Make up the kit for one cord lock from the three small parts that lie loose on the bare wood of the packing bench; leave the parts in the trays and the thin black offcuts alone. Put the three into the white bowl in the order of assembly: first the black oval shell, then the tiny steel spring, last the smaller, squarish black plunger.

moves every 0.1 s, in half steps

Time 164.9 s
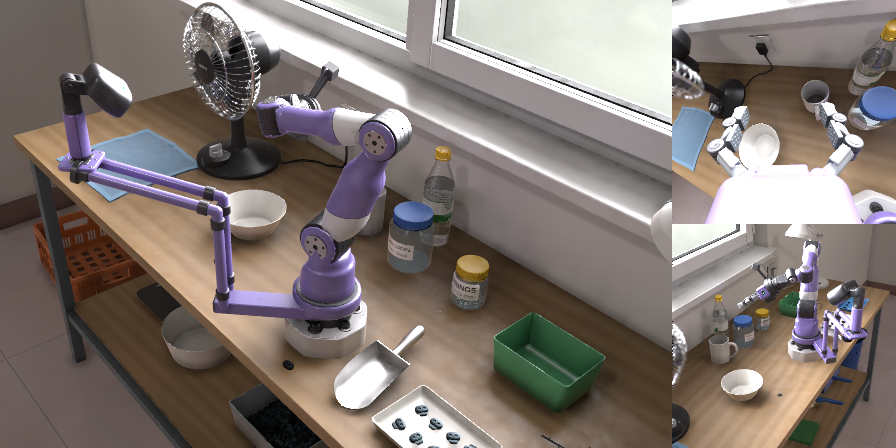C533 R501663580531552579583525451082

R500500500500500500462
R505504498499504502500
R515508495498512504500
R528514490496522505500
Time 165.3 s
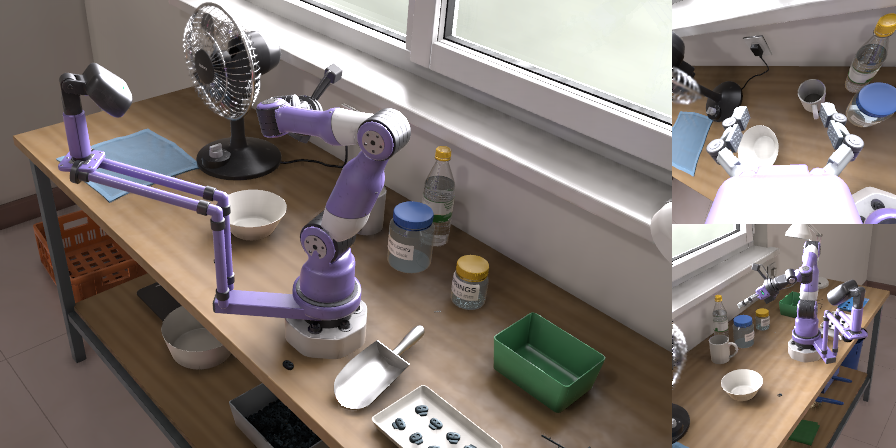C533 R503664579535554577579526445079

R538522486492532508500
R550530478491544511500
R558534470490554513500
R560536464490558513500
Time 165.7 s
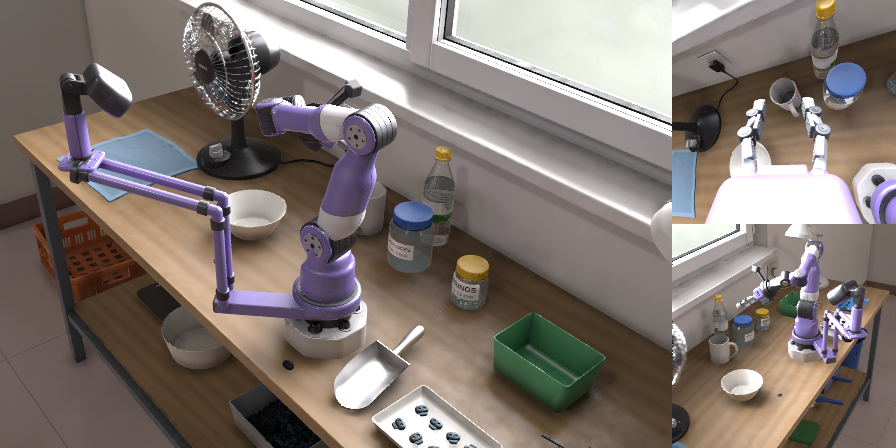C533 R515671574554562557553527420044

R557538461492558514500
R554538458493558512500
R551538456491558511500
R547536455491560511500
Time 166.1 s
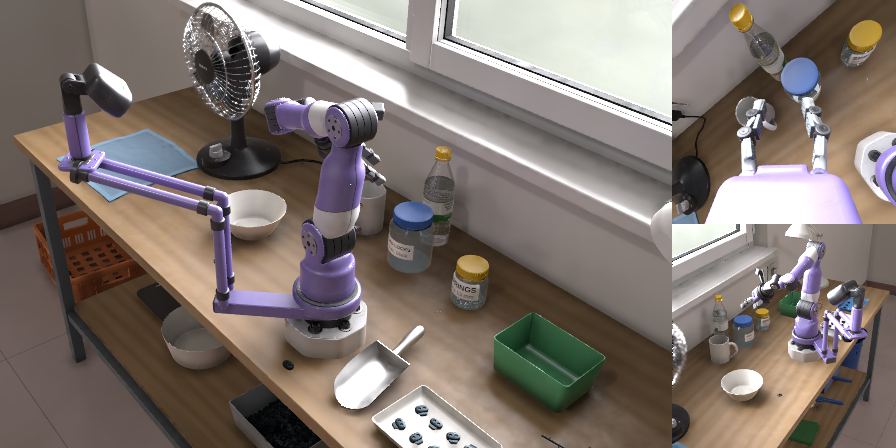C533 R527679564566571525510525404044

R543536453493560512500
R537536453493558512500
R533536451491558511500
R532536450492558510500
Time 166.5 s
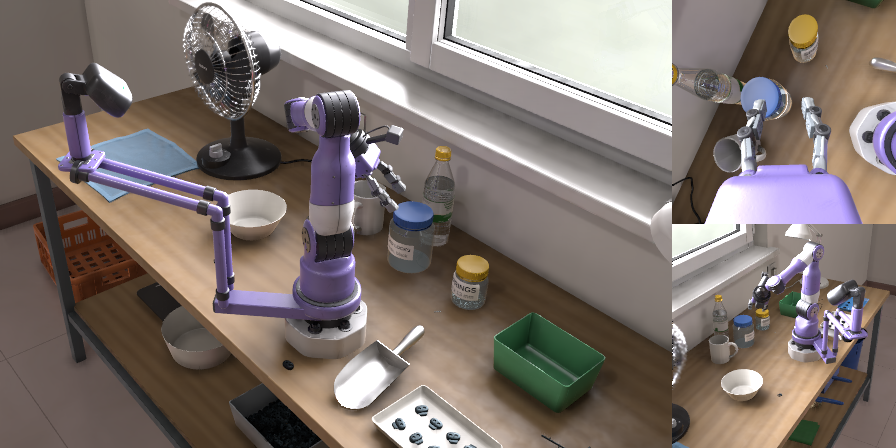C533 R535688554563577491465518408044

R528534449492558510500
R524532447494560510500
R522532448494560508500
R519532449492558508500
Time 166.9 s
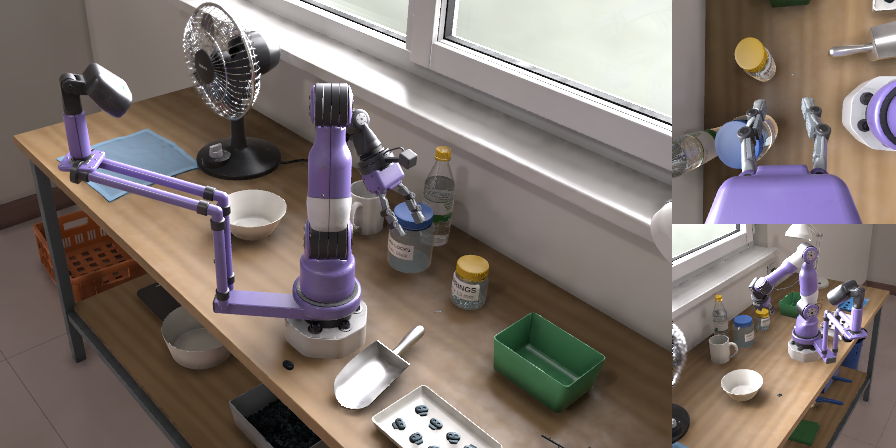C533 R541695542546580461426510433044

R517530449492558508500
R514530450492558508500
R513530449492558508500
R510530450492558508500
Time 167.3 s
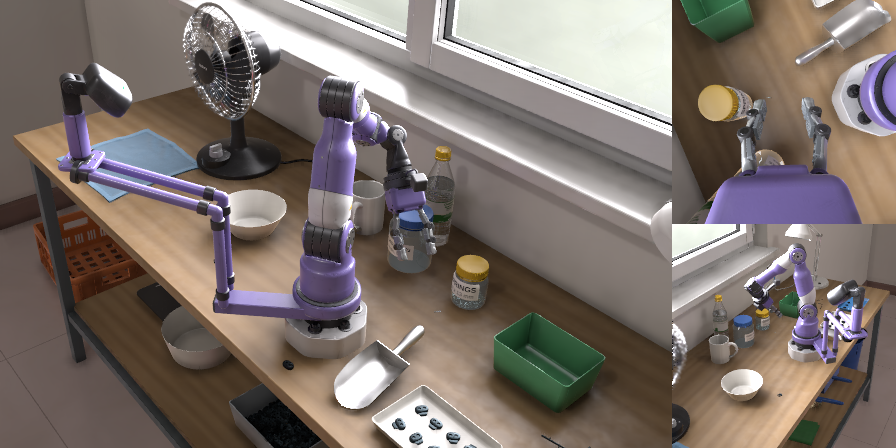C533 R544702531518579441404501472044

R506530448491558505500
R506530448491558505500
R506530448493558506500
R504530448494558504500
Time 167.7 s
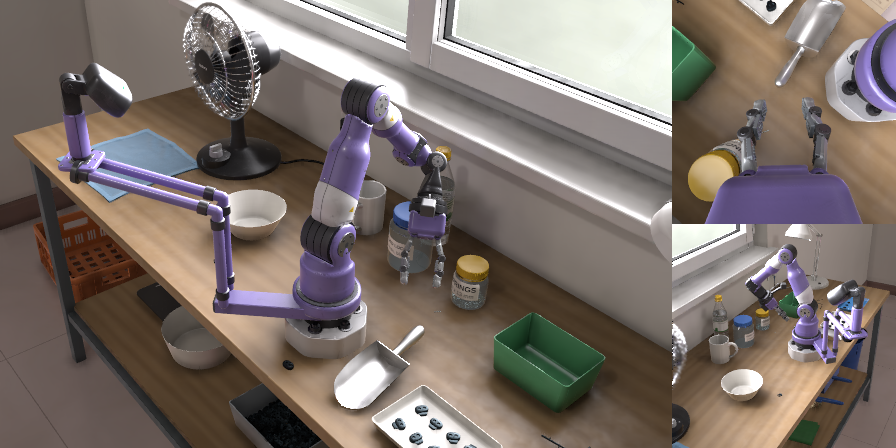C533 R545709519486575436402496518044

R502530449492558503500
R500530452493554501500
R500526459496546500500
R498520469496536500500
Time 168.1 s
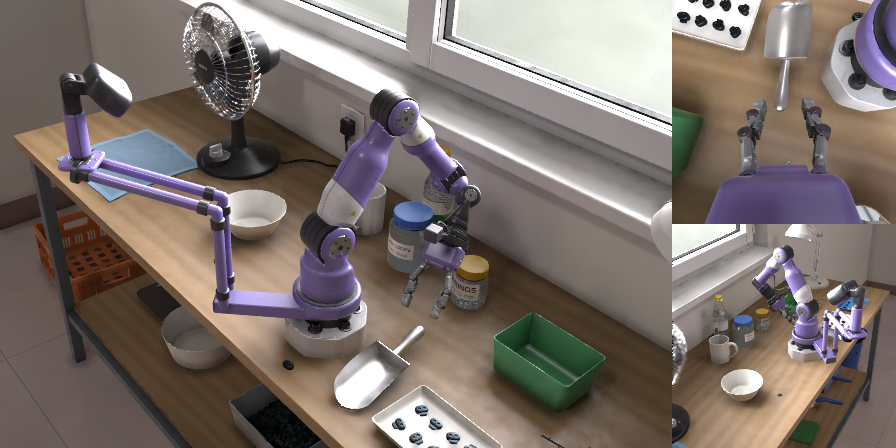C533 R545715509459572443416496555044

R498516478497526501500
R500512485497518501500
R500508489498512499500
hold
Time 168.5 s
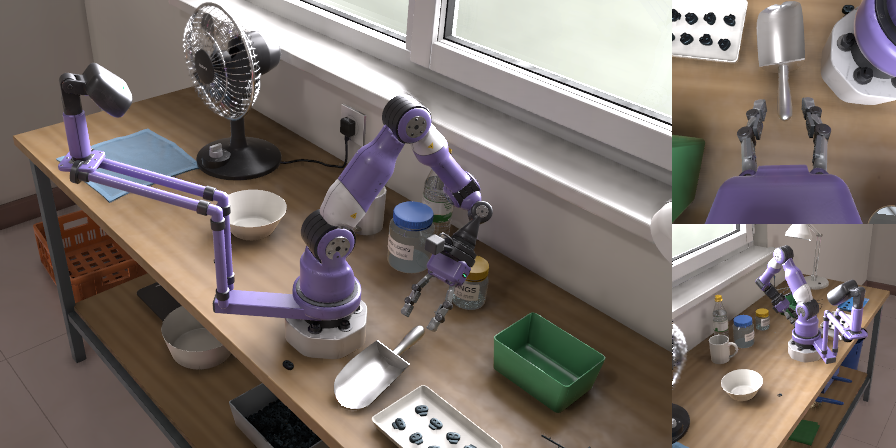C533 R545718505452571448424496565044

R501500498
R500500500500500500500
R500500500
hold
R498512499499498502500
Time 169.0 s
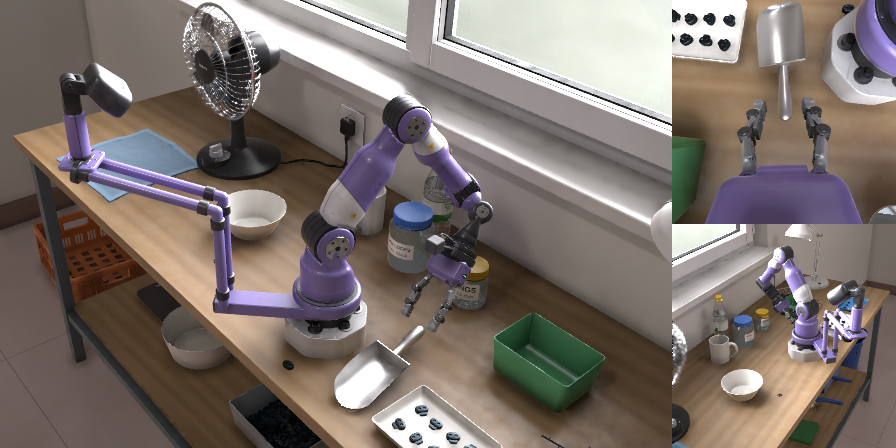C533 R545718505452571448424496565044

R494530498501498503500
R493540497502498505500
R494538498502496505500
R496526500
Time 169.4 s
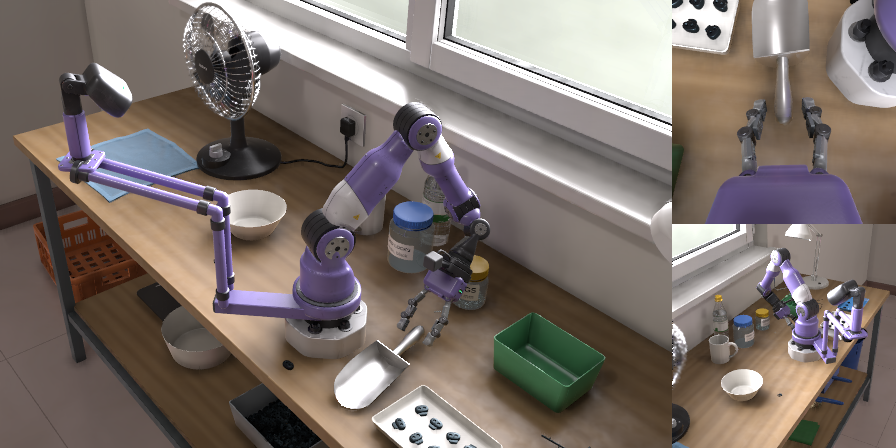C533 R543726505450569447423493563044

hold
R500502500
R500500500500500500460
R500500500500500500460
R500500500500500500460
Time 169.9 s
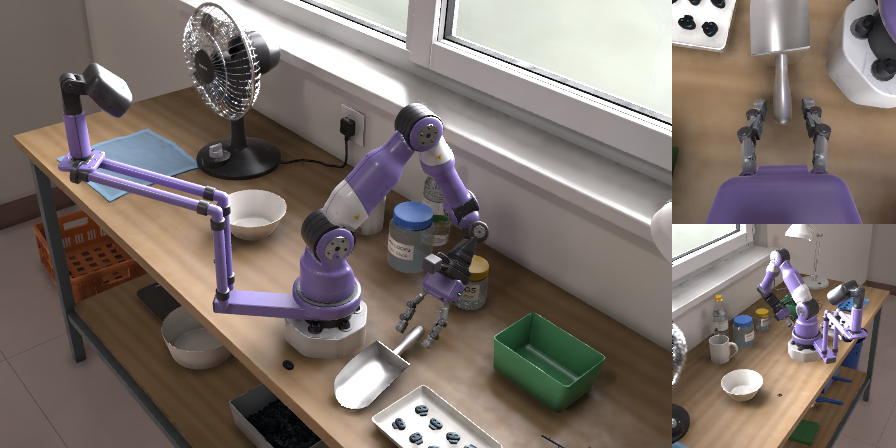C533 R543727505450569448423493563044

hold
hold
R500500500500500500469
hold
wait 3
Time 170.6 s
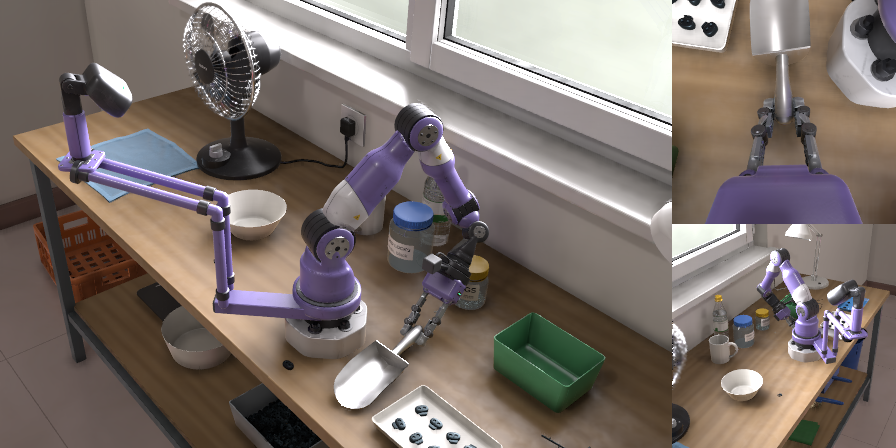C533 R543727505450569448423493563021

R502490501
R502478501
R501468503
R502458505
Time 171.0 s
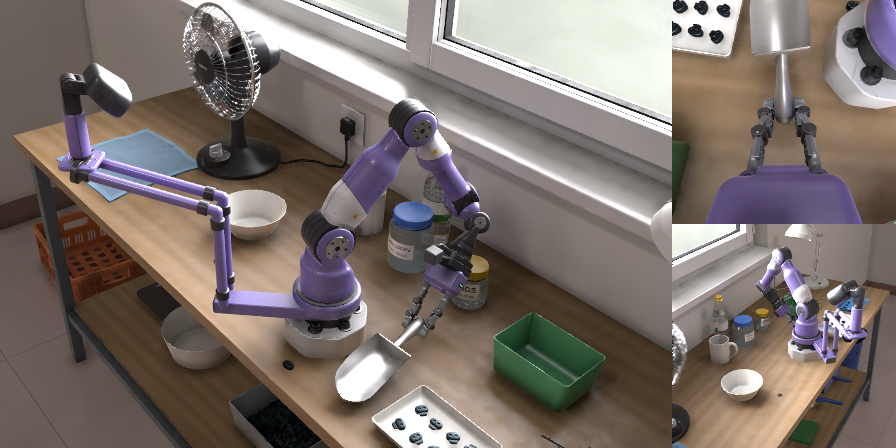C533 R544721505451570448423493563021

R502448510
R505442515
R505450515
R505462515
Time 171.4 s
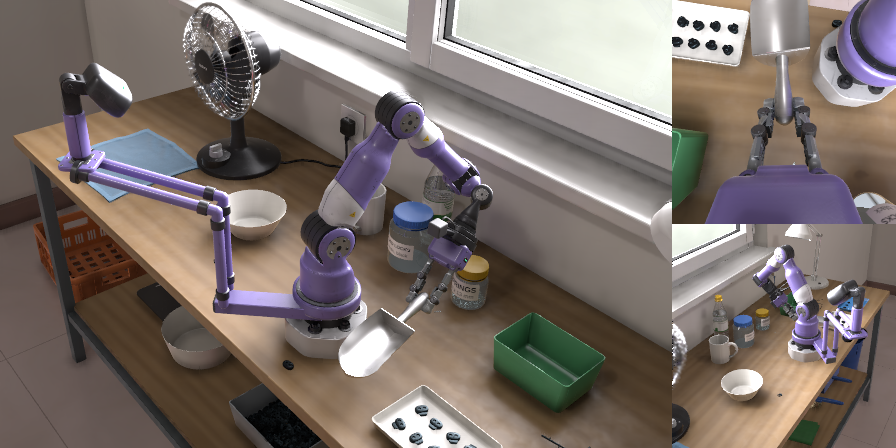C533 R544711508451570448423493563021

R504474512
R501484507
R498492504
R499498502
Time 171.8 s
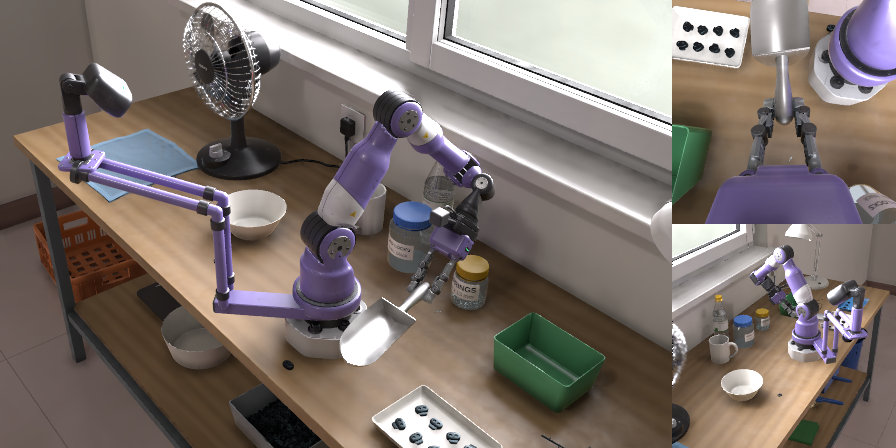C533 R545706510451570448423493563021

hold
hold
R502498510503496499500
R503494523508492497500
R506490537513488495500
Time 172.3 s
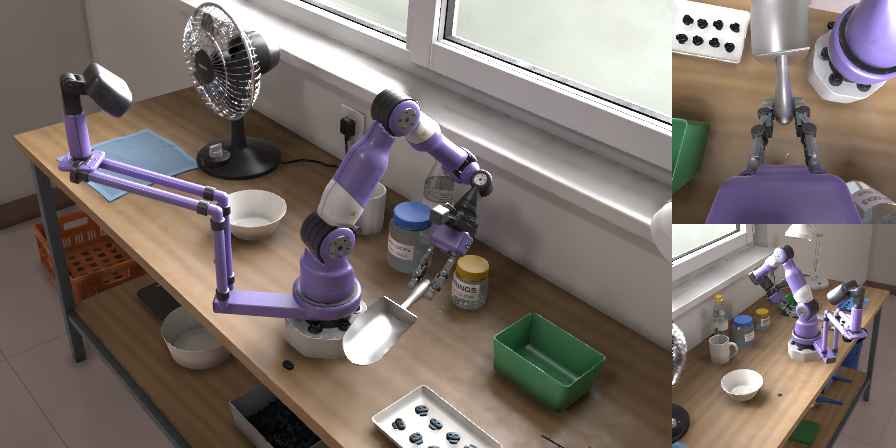C533 R545706512453572448421492561021

R506486548516484492500
R505482561520480489500
R506478570524478488500
R503476575526476489500
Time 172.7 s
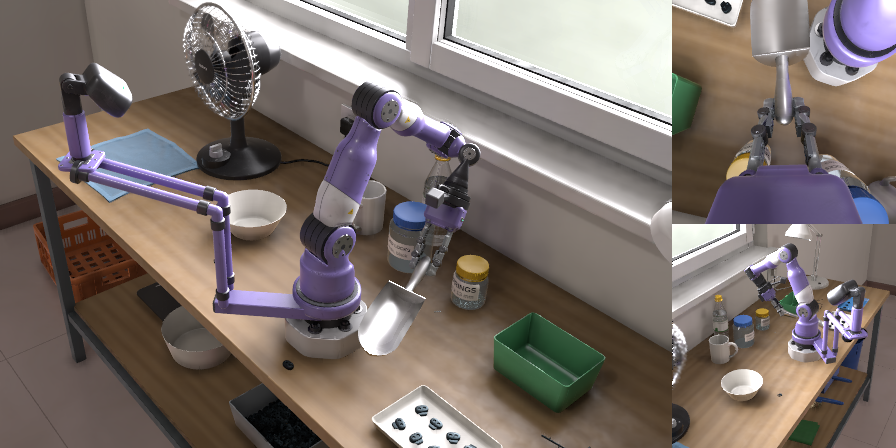C533 R546703523465581453413491549021

R499472575524476488500
R494468578526476489500
R486466581526476489500
R474462582526476489500
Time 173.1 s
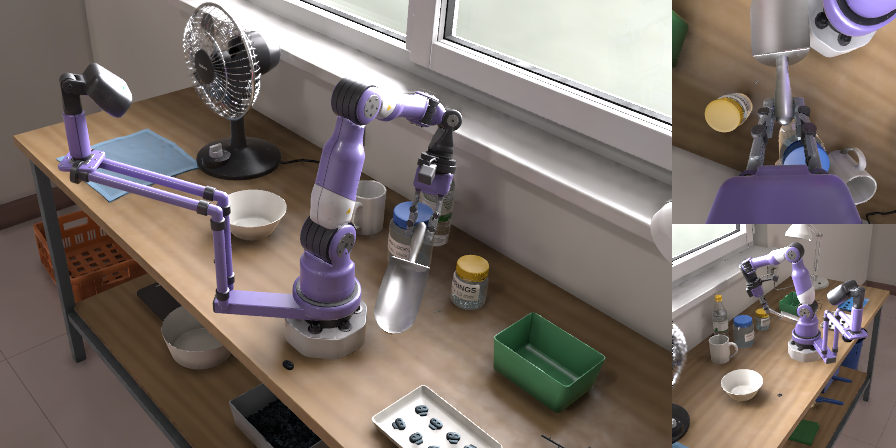C533 R545695543483592466404492527021

R463460584525476491500
R449462581522478494500
R436468575519480495500
R425476571514484497500
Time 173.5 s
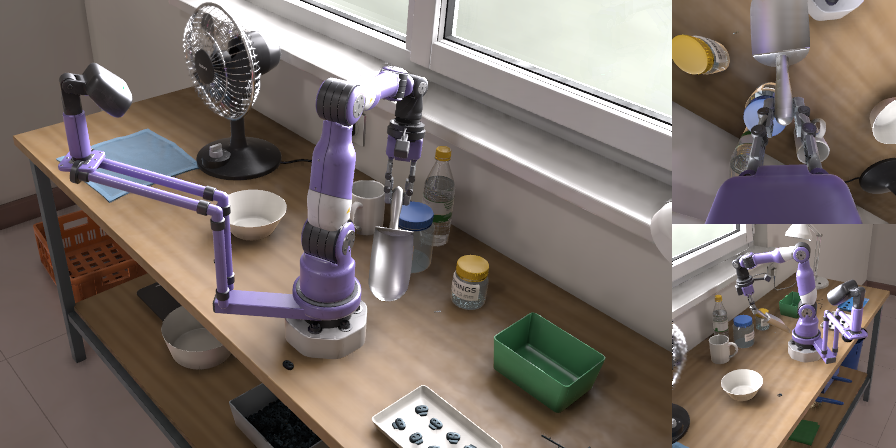C533 R534688560494598479401496509021

R418486566509486499500
R417498559504488502500
R416510552498492504500
R414520540493492506500
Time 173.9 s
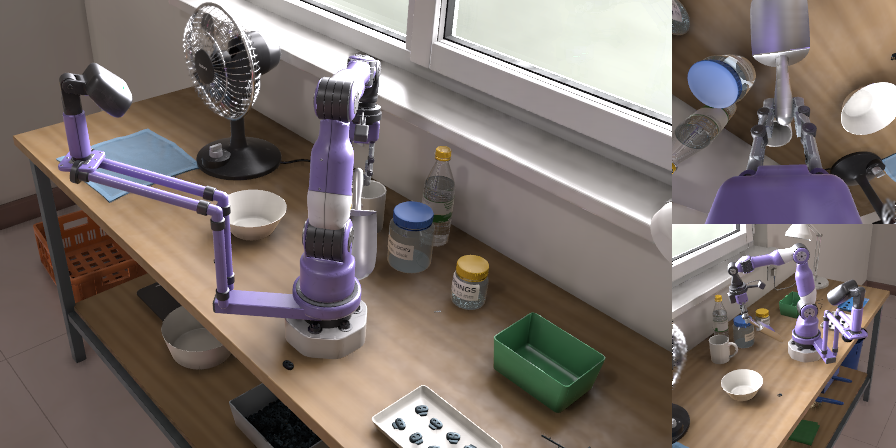C533 R515687574496598481400496500021

R414528529489492506500
R412534520485494505500
R410540508484494502500
R412546494482492501500
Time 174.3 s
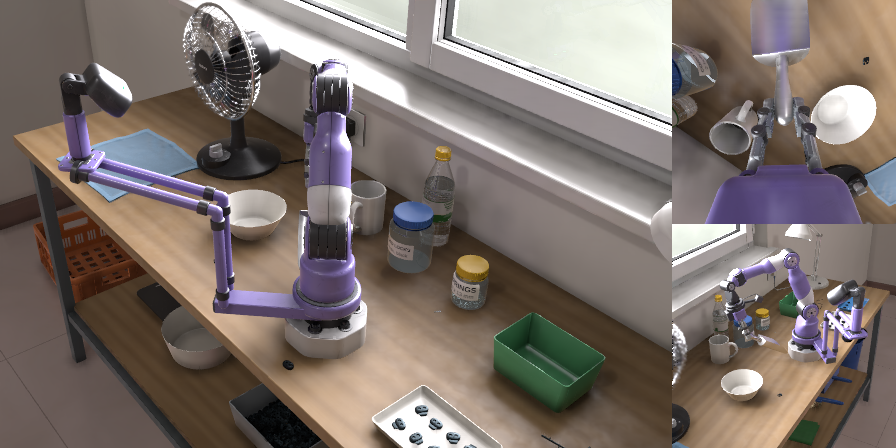C533 R495694578496596471400495495021

R413552481478492502500
R416554467475490498500
R423556455475490498500
R435552449476490496500
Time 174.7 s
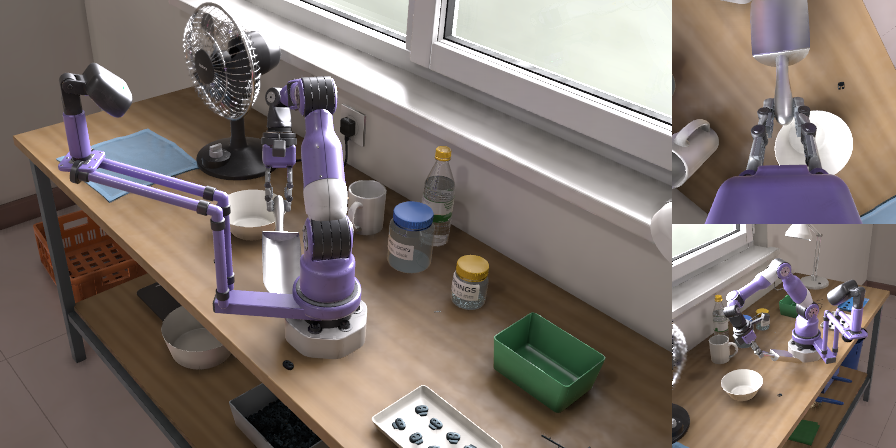C533 R479704573501590457401496489021

R447548445476488494500
R456542445479488493500
R462540445479488493500
R468536446481486494500
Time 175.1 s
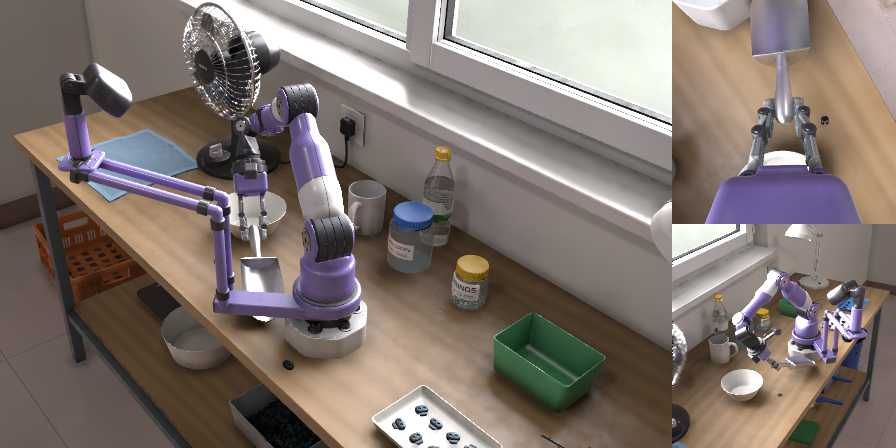C533 R466715560511581442402498479021

R471534445483486495500
R472532443484482496500
R470528442487478495500
R467522439488472497500
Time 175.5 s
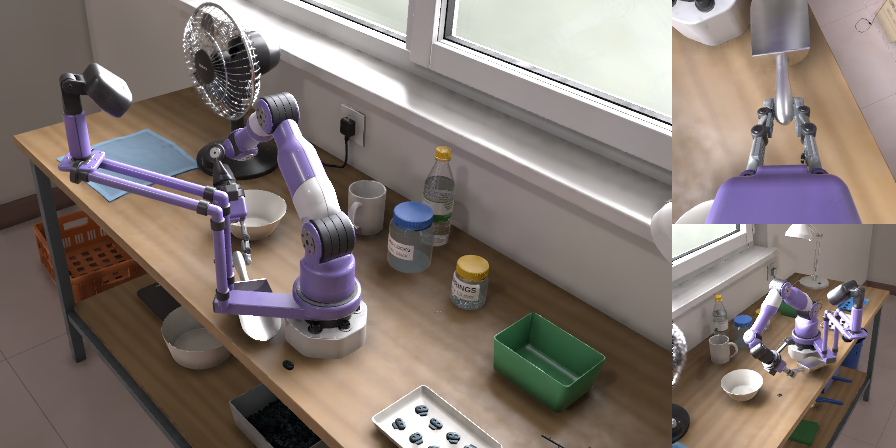C533 R460721547523574437406500465021

R465514438491466501500
R464508440496464500500
R465504444498464499500
R471502455498470499500
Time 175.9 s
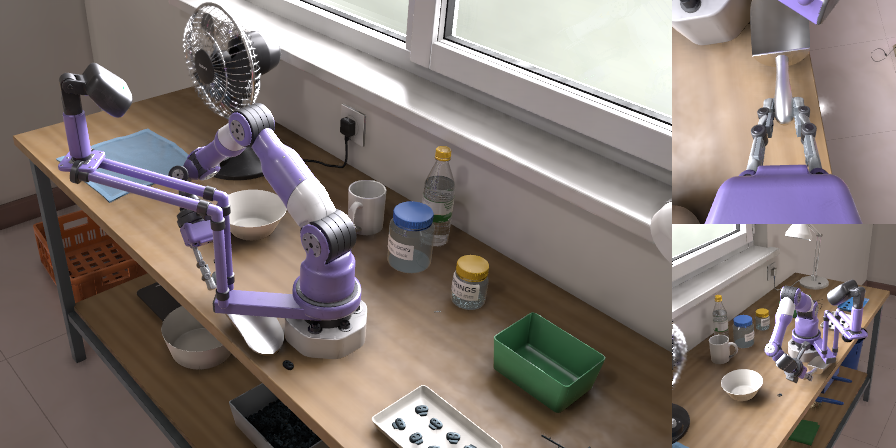C533 R452723534541572443419499441021

R480502466499478502500
R487500475499484502500
R492500484500490500500
hold
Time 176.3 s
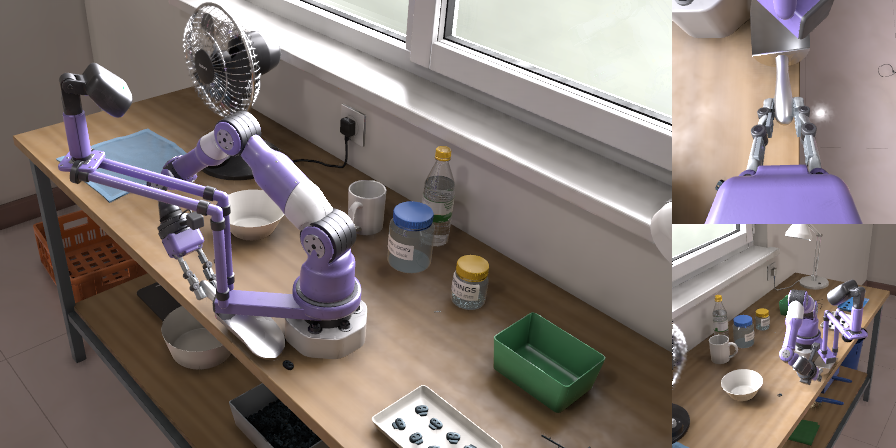C533 R448723529547572450428499431021

R499500497498498499500
hold
hold
R504504495499500497500
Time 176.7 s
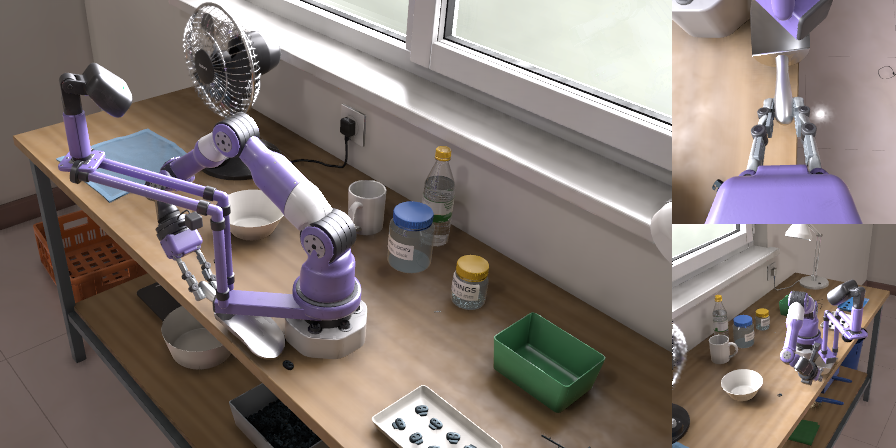C533 R448723528548572450429498430021

R505506489499498497500
R507506483499496497500
R510506482498496495500
R511506483
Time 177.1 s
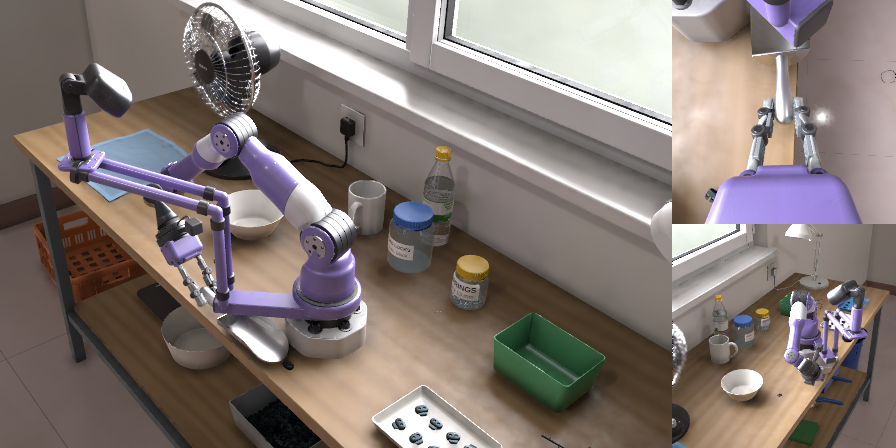C533 R449725525551570450430500428021

R513506484496498498500
R515504485496500500500
R516502487
R516500487497502501500
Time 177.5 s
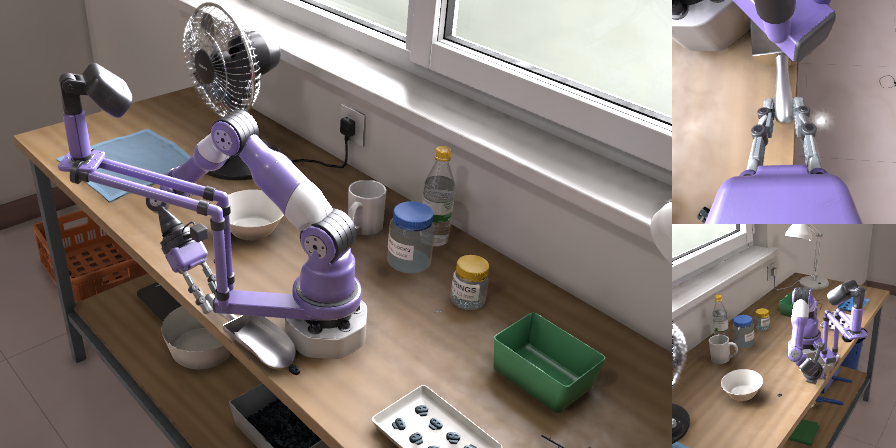C533 R452726522551569449430498428021

R516500487496502500500
R513500490
R511500494498502499500
R509500495
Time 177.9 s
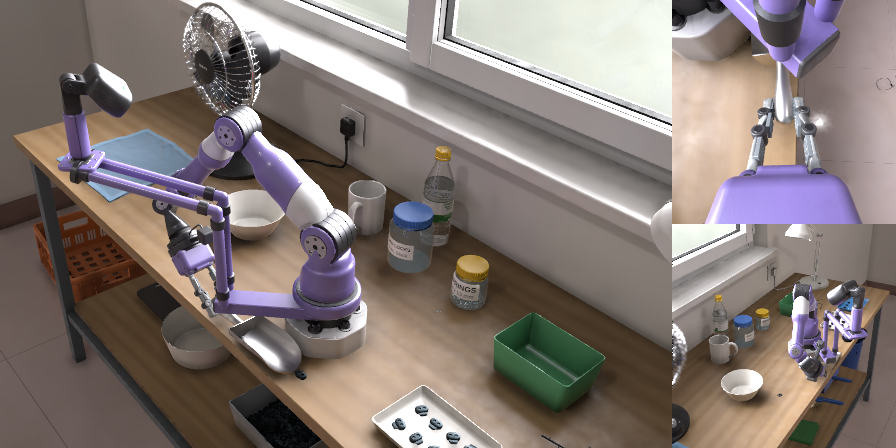C533 R455726520550568447430497429021

R506500496
hold
hold
hold
R499500493493498506500
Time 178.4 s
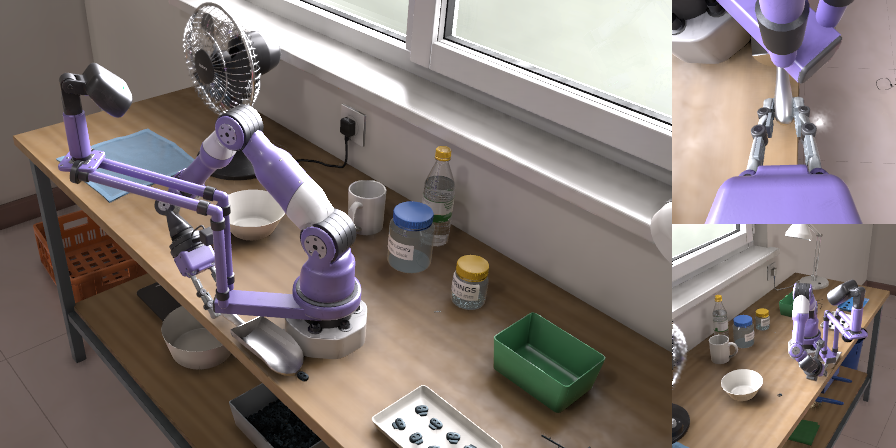C533 R456726519550568447429497430021

R497500486486494514500
R499498482480492518500
R500498478476492520500
R502500479474492522500
